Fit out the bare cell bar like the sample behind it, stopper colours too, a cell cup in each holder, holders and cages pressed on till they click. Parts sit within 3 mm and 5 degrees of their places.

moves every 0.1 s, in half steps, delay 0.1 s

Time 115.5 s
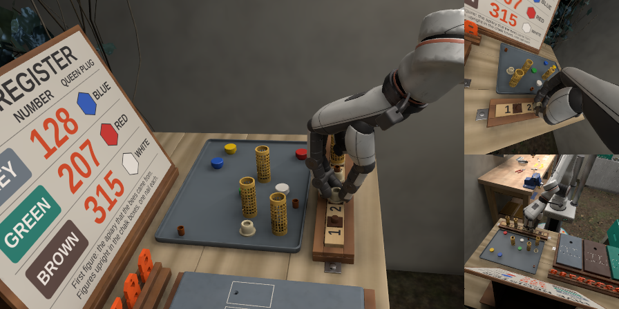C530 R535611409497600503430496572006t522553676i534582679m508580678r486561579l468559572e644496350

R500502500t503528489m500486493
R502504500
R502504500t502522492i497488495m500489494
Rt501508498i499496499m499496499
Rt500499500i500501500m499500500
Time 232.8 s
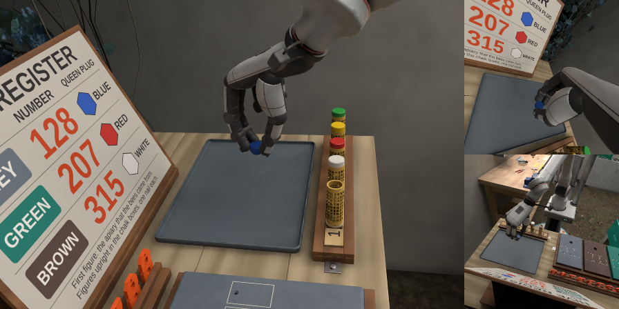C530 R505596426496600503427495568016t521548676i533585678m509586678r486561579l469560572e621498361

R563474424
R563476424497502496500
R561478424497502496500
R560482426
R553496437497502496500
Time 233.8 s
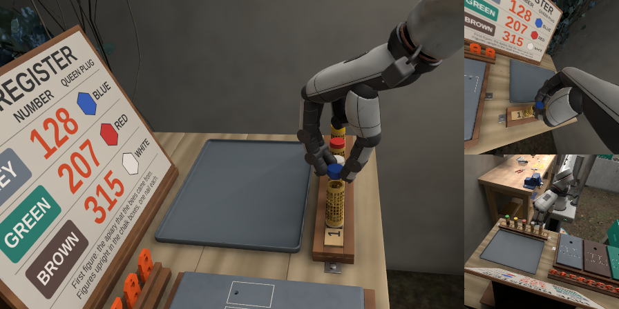C530 R531591395497600503430496571016t521548676i533585678m509586678r486561579l469560572e655497348

R500498500498500500500
hold
hold
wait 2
R500500502
hold
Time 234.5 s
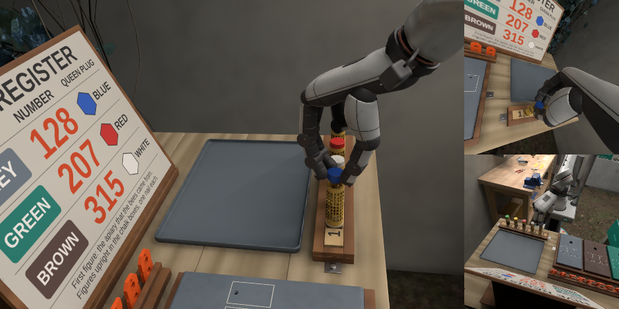C530 R531592394498600502430497571016t521548676i533585678m509586678r486561579l469560572e654497348

hold
hold
R500504500
R500510500502500500500
R500512500
R500512500
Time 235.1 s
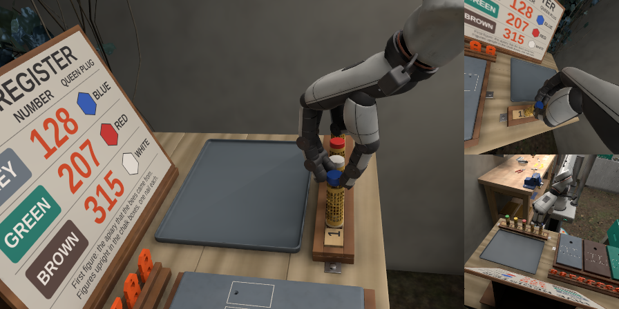C530 R531594395498600502430497571016t521548676i533585678m509586678r486561579l469560572e653497349

R500510502
R502508502
hold
Rt499510497
R500502500
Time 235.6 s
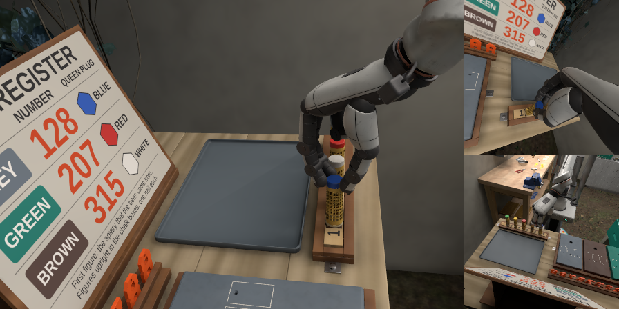C530 R531596395498600503430497571016t521548676i533585678m509586678r486561579l469560572e653497349

hold
Rt500507498i500496498m500496498
Rt500503499i500499499m500499499
Rt501500500i500501500m500501500
Rt500499500i499502501m500501500
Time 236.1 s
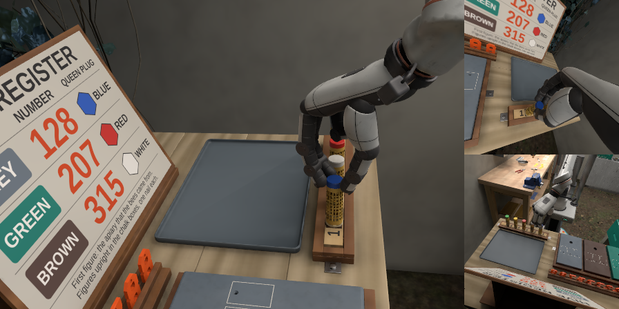C530 R531596395498600503430497571019t521547676i534586678m509587678r486561579l469560572e652497349

Rt500498500i500502500m500502500
Rt500498500i500503500m500503500
Rt500498500
Ri500502500m500501500r500499502l500499502
Rt501499500i500501500r500495505l501497507
Rt501499500r500499507l501498505
Rr500499505l501498507
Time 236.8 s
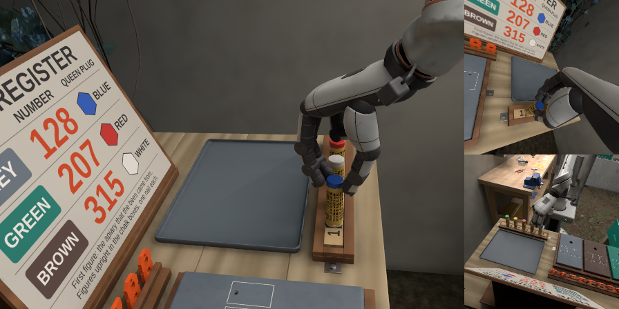C530 R531596395498600503430497571025t521544676i534590678m509590678r486559582l469558575e652497349

Rr500502506l501499506
Rl501498504
R500496502r500500503l501500502
R503482504r500499502l501500501
R503468510r500499502l500500501
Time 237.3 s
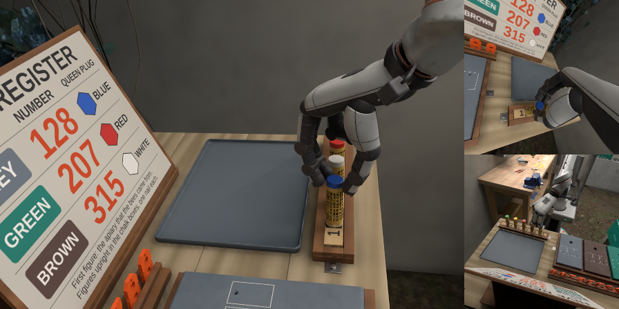C530 R531596395498600503430497571025t521543676i534590678m509590678r486559590l470555583e652497349

R511452531500496500500r500499502
R518444556500490498500t500496500i500503500m500503500r500499502
R524446579498486498500t500491500i500509500m500509500
R528454591498486498500t500488500i500511500m500511500
R531460597500486498500
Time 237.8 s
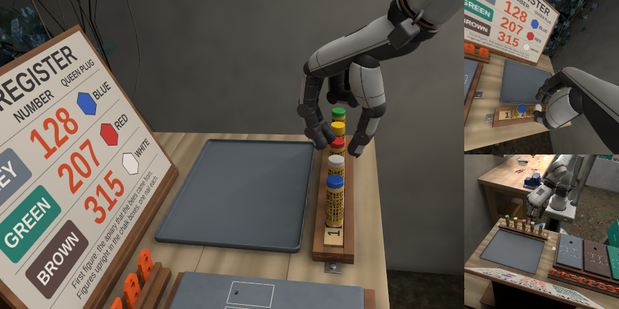C530 R534584406498600501425498566033t521539676i534594678m509594678r486557593l469555584e654497345

R533462598500484498500i500504500
R533464600500484498500
R531466599500484498500
R527472589500486498500
R525476573500488498500
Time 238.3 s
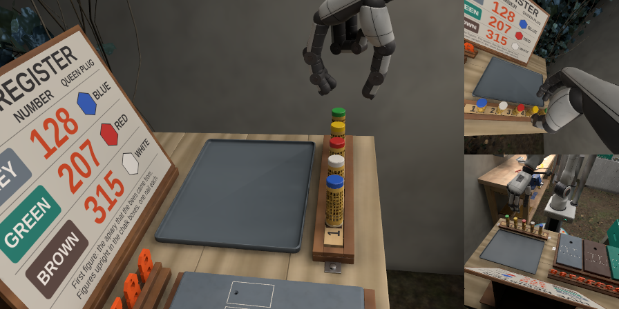C530 R542573432499600499416500554050t521531676i534602678m509602678r486557593l469555584e644496347

R518482554502490498500
R511490533
R506496515502498500500
hold
hold
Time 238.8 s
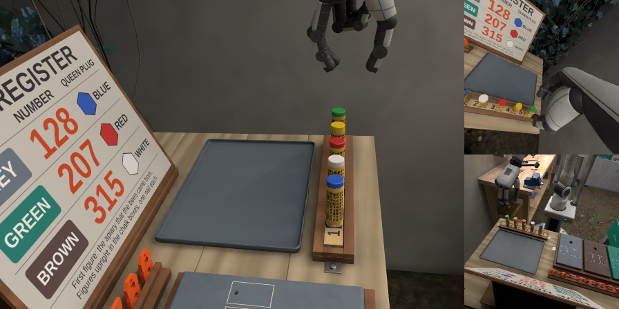C530 R546569445500600499412501548050t521531676i534602678m509602678r486557593l469555584e639496353

hold
R500498498
hold
hold
hold
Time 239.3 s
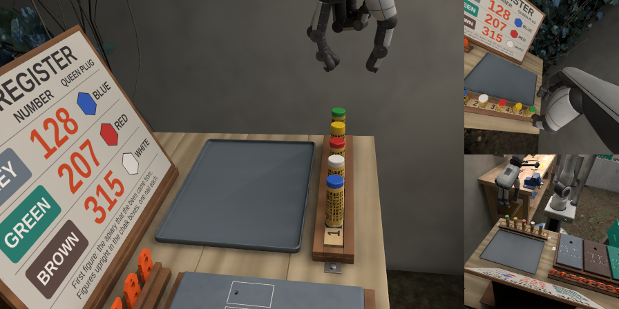C530 R546569445500600499412501548050t521531676i534602678m509602678r486557593l469555584e639496353

hold
hold
hold
R502500498
hold
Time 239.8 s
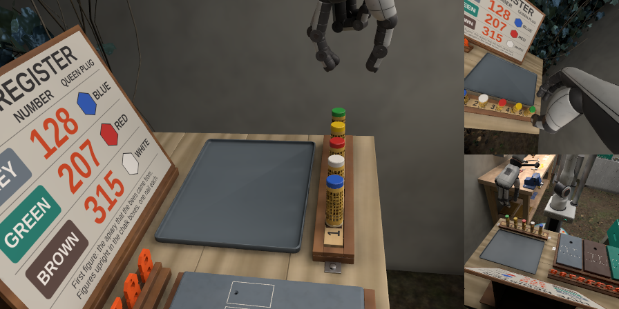C530 R546569445500600499412501548050t521531676i534602678m509602678r486557593l469555584e639496353

hold
hold
hold
hold
hold
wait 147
done
